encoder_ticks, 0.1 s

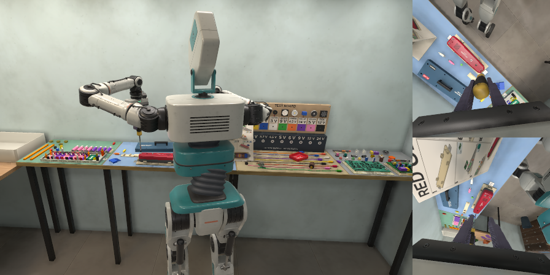R joints 74 38 -62 115 -82 70 -17, 400 18 242, 0 68 -73, -100 0 0, 44. L joints 116 59 -104 106 105 -95 -97, 434 295 228, 0 0 -100, -61 79 0, 35. Torso joints 380. Base. Camera -1049 264 712, 91 -23 -35, -24 -97 2
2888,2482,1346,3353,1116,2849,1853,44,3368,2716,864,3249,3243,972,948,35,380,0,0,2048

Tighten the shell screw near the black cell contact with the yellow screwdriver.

2887,2482,1346,3354,1115,2848,1853,44,3376,2720,854,3253,3245,976,1176,1,381,0,0,2048
